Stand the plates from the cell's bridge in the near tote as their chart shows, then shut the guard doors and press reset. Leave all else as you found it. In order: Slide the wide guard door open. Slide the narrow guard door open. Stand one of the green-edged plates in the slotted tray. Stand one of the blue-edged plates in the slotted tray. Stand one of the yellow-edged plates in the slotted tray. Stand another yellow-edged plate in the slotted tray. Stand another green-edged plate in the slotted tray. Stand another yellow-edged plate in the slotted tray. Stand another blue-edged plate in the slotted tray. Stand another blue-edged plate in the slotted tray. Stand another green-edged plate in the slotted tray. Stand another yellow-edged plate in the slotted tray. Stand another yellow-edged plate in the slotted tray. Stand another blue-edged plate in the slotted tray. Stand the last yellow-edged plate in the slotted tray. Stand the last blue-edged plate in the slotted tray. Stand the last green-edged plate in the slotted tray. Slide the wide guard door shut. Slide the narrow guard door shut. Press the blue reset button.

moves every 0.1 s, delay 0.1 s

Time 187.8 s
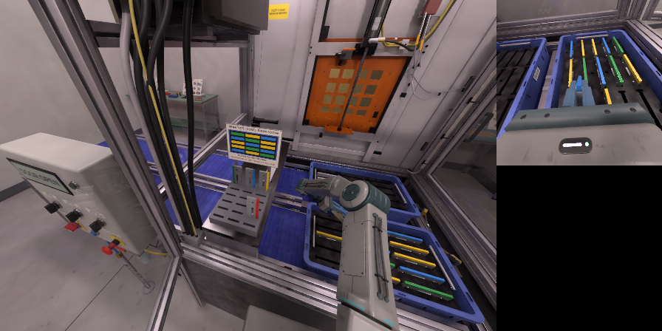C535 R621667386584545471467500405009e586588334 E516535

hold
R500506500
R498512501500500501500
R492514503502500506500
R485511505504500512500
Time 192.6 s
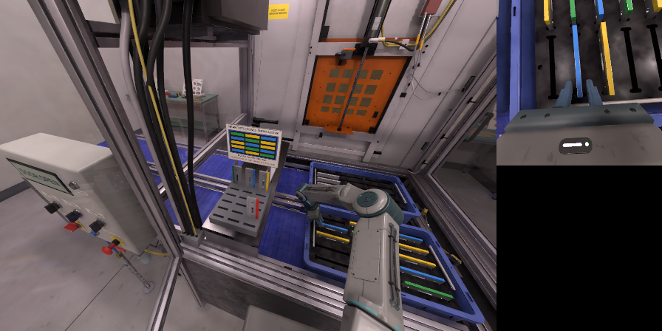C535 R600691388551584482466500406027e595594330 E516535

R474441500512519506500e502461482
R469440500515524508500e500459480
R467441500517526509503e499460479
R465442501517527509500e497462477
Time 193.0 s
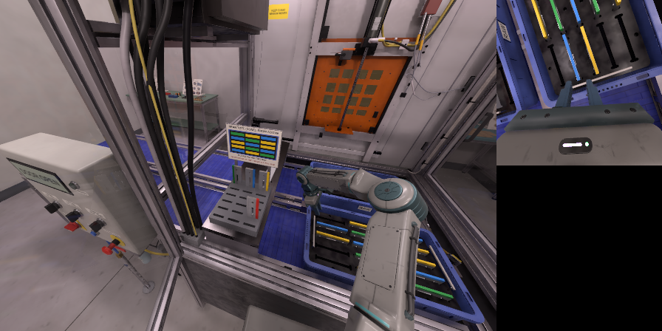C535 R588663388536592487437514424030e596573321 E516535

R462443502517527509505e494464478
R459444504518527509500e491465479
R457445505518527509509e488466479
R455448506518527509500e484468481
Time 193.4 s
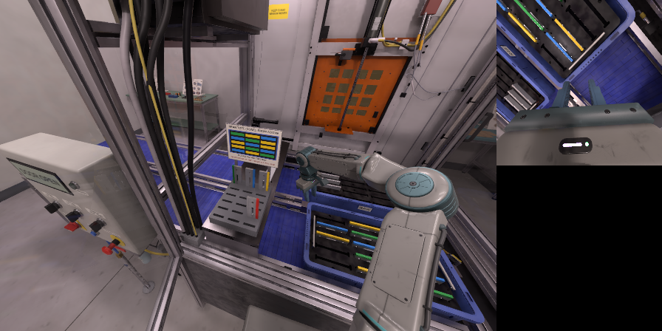C535 R573642389523597498413520454044e593562314 E516535

R453450507517527509510e480470482
R451451508517527509500e476472483
R450453511518527509506e473475486
R448462519517525509500e470484497
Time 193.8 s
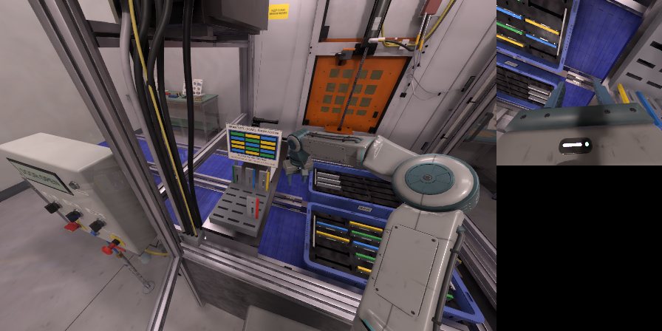C535 R554620392514598516401514496060e585548306 E516535

R446474529515522508500e468494511
R448490538512518506500e467507526
R452502540510514504500e468516532
R464513530506508503500
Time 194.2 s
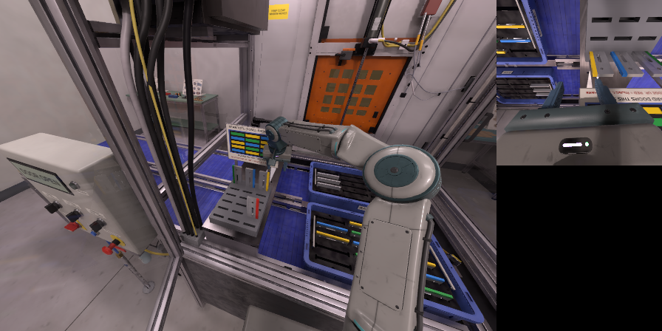C535 R529612407511594533405501530060e568548313 E516535

R477517517503503501500
R489513507501501500500
R495506503
R499502501501500500500
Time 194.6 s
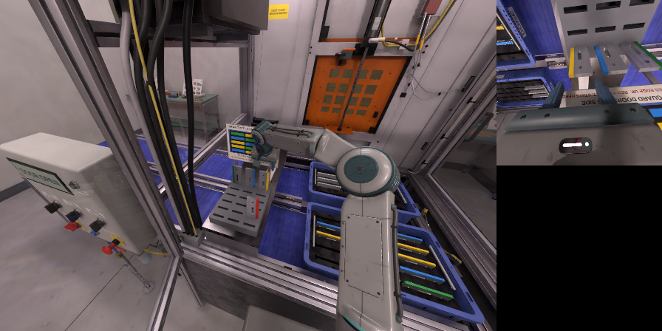C535 R522617412512593534406500533060e564551319 E516535

hold
R501500500
hold
hold
hold
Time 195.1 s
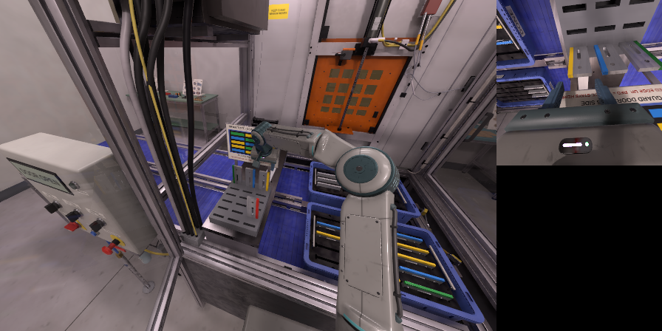C535 R522617412512593535406499533060e564551319 E516535

R499511500
R499522501
R499526501
R498521501
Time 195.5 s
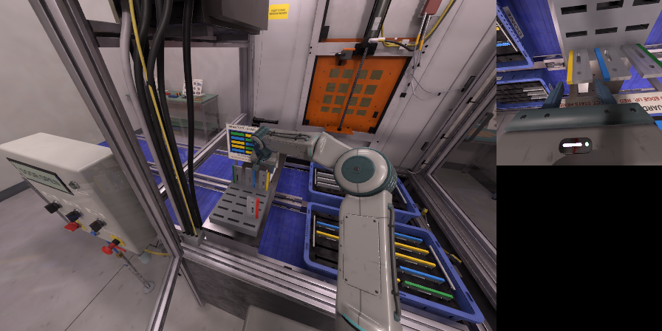C535 R522623412512593535406499533060e564552320 E516535

R499513500
R500504500500500500460
R501500500500500500460
R500499500500500500460
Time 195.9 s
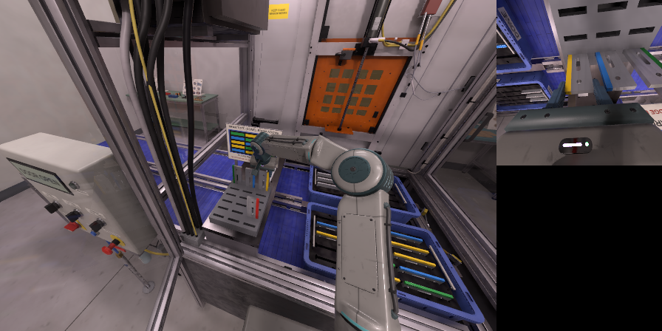C535 R522628413512593535406499533050e563554321 E516535

R500499500500500500490
R500497500500500500490
R500487500500500500490
R500475500e500496496
R500465499e499493494
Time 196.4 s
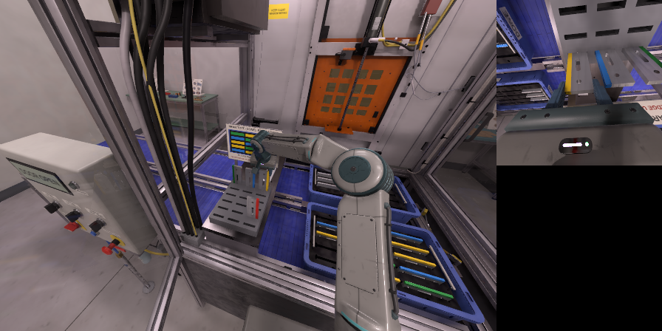C535 R522624413512593535406499533050e563554321 E516535

R501464497501500500500e499491492
R498479487505500501500
R496497476510500502500
R496506468512499502500
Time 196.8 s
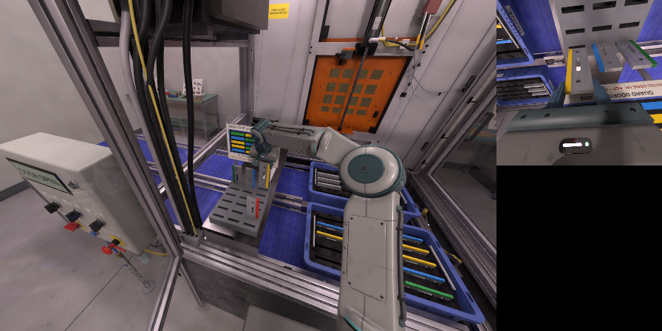C535 R521614409511591539406497533050e564549316 E516535

R496507467512499502500
R496507472510499502500
R497506479507500501500
R498506488504500501500e498493489
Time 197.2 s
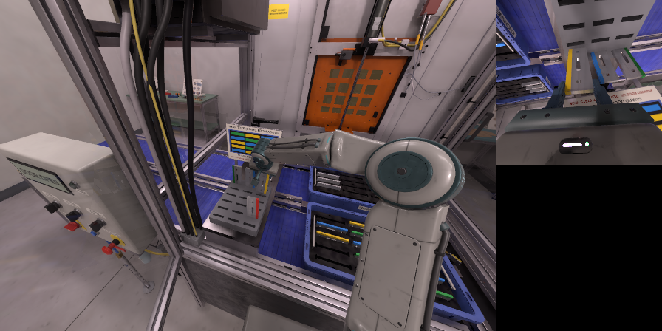C535 R519617397508584554406489531050e564537300 E516535

R499508495
R500506499
R500503498
R502501496
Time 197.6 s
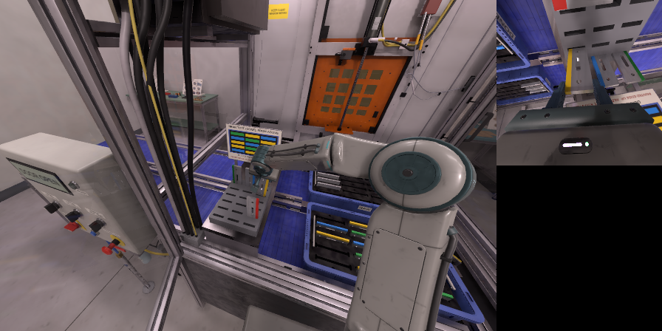C535 R519619394507582556406488531050e563535298 E516535

R503501496499500500500
R503501501495500500500
R501501509491500500500
R498504516486501498500
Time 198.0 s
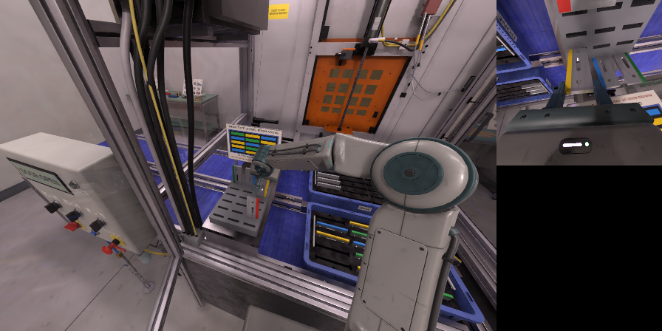C535 R520620395507585553406489531050e564535298 E516535

R496507520484501496500
R496506514489501497500
R499502505496500499500
hold
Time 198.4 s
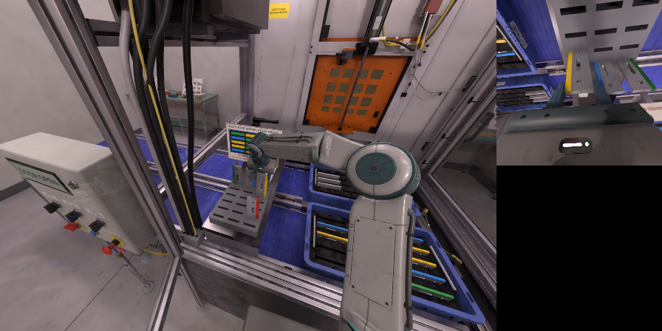C535 R518622400511593536406498533050e564545311 E516535

hold
hold
R498510502499500499500
R498518503499500499500
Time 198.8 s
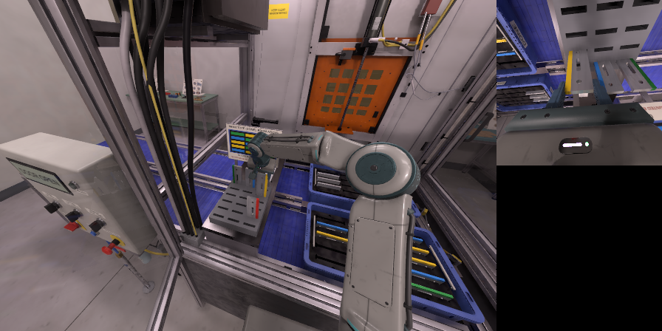C535 R518622401511593536406498533050e564545312 E516535

R499515503499500499500
R500505501500500499510
hold
hold
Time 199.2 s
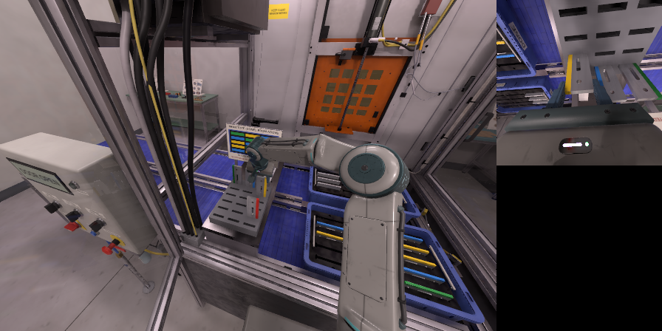C535 R518627402512593535406500533060e563548315 E516535

hold
R500498500
R500485500e503498498
R500473500500498501495
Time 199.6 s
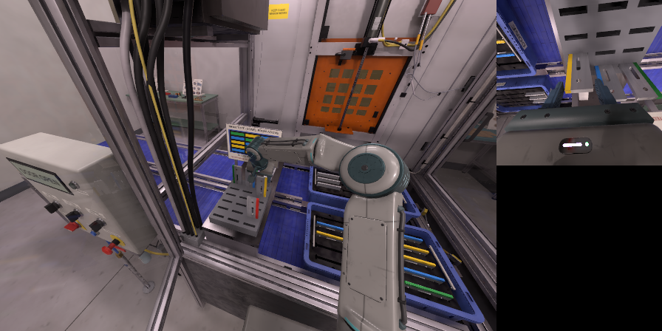C535 R518626402512593535406500533060e563547315 E516535

R502472500503489502500
R502479501507477504491
R502490501510468505500e538497481
R502498502512462506494e549508486
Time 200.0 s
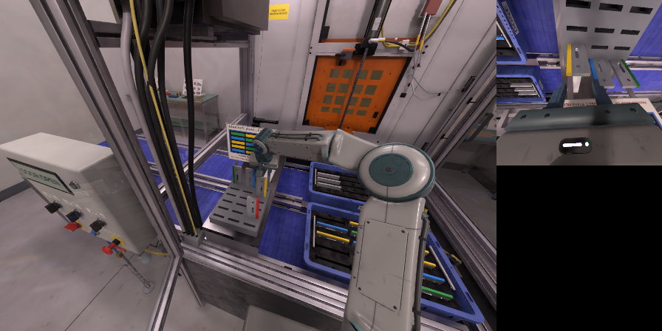C535 R518616402500591542401495511049e569544310 E516535

R502503501513459506500
R502504500513459507493e564537500
R501504498513459507500e567555507
R502503497513459507494e563571513
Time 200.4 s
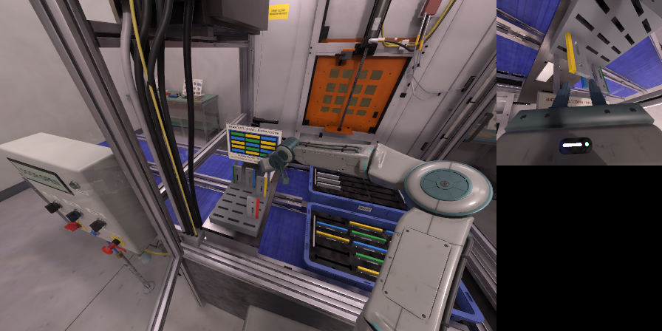C535 R519616402465580549412490453036e591552306 E516535

R501503496513459507500
R501503496512461507497
R501503496509469505500
R500502497506479503500
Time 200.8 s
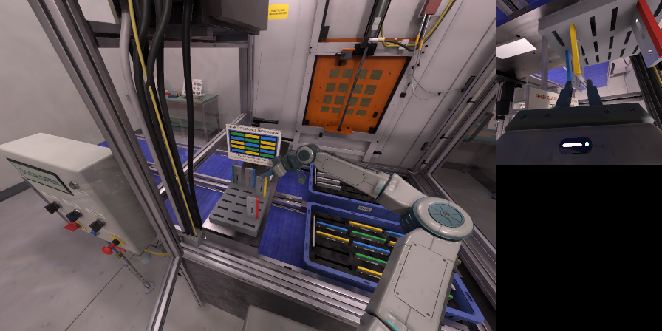C535 R520617400432566531456497410027e613588313 E516535

R499500497504488502500
R499500498502494501500
hold
hold
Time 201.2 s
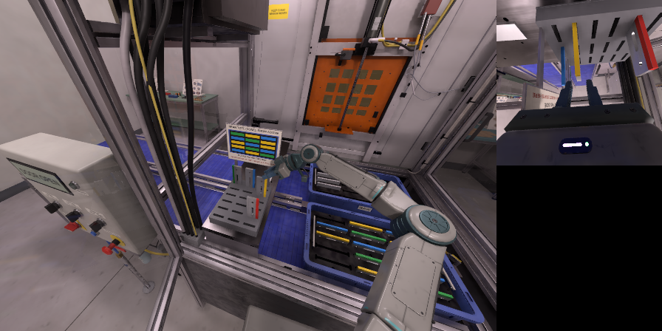C535 R520617399427564526467500406027e614594315 E516535

hold
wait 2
R500512501
R500523501e503516502
R500526501500500501500e504520502
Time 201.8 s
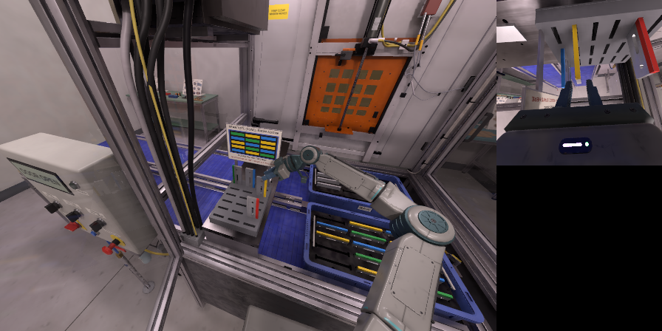C535 R520620400428564526467500406027e614594315 E516535

R500522500e503514501
R500513500
R500505500500499500473
hold
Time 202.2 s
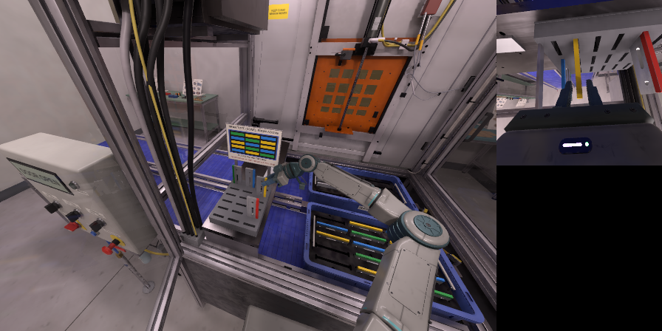C535 R520628400427563526467500406027e616600316 E516535

hold
hold
hold
hold
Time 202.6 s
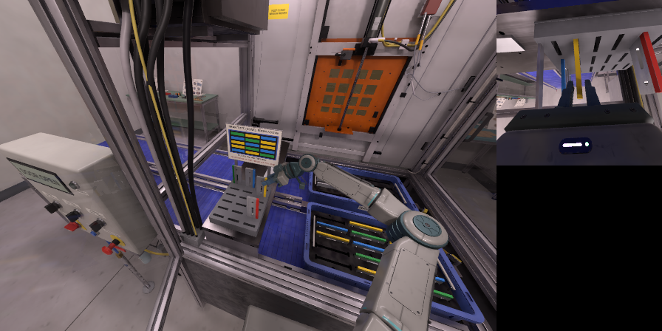C535 R520628400427563525467500405009e615601316 E516535

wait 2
R500498500
R500488500
R500475500
R500465499
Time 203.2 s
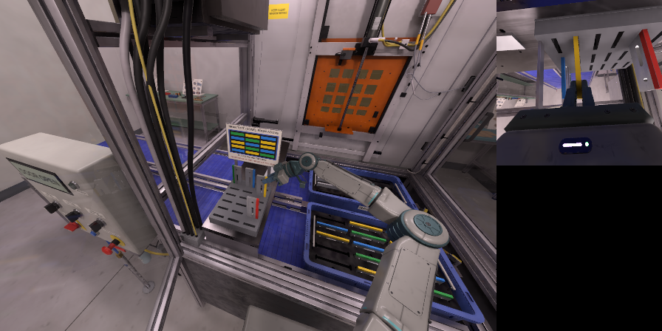C535 R520623400427563525467499405009e615598316 E516535

R504463498500501499500
R521475492498500493500e501477490
R541493485495500485500e505476484
R554510478492500478500e506472480
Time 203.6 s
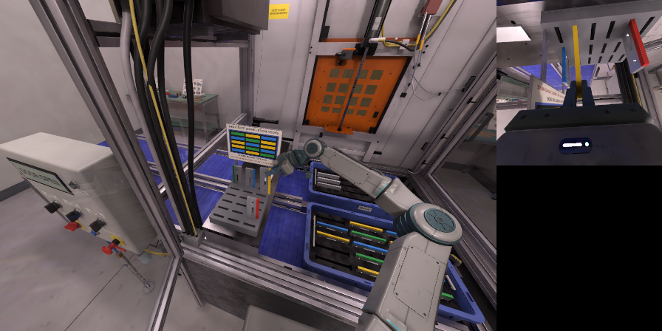C535 R526613398432569524467500405009e614590314 E516535

R559521474491500473500e503468479
R558530471490500470500e499469481
R556536470489500469500e496473486
R554541471489500469500e493476491
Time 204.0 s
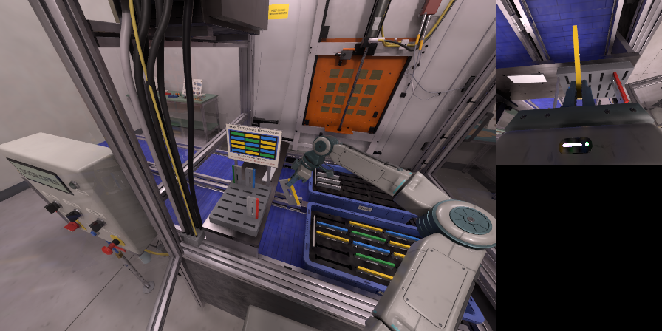C535 R552625385469594511467500406009e615576304 E516535

R551543472489500469500e490480496
R548546472489500469500e488485502
R544548474489500469500e486491509
R540550476489499470500e484498517
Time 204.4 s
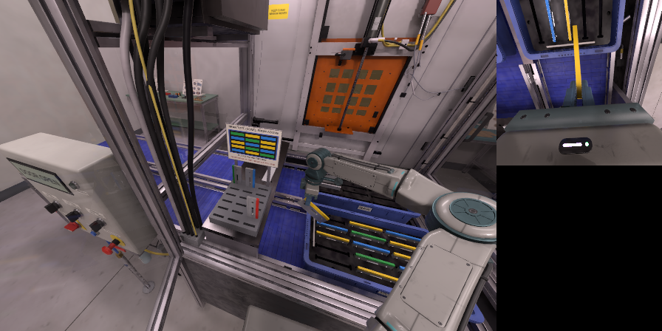C535 R570642375507600497467500406009e612570303 E516535

R536552478489499471500e482505523
R533553478490500471500e481513529
R530553479491500472500e482522533
R526553483492500477500e485529532
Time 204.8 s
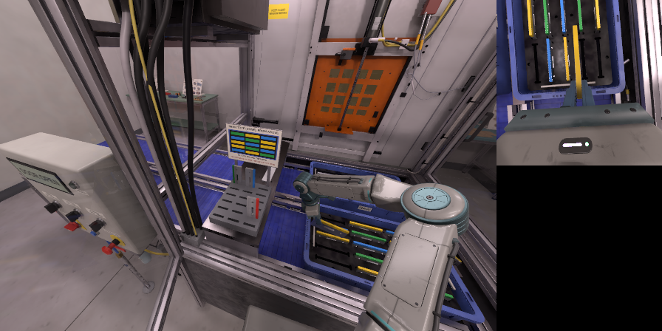C535 R584664366547587483467499406009e605572312 E516535

R521553487494499482500e488534529
R514544491496499489500e493531521
R507531495e497522512
R502518498500500499500e499513506
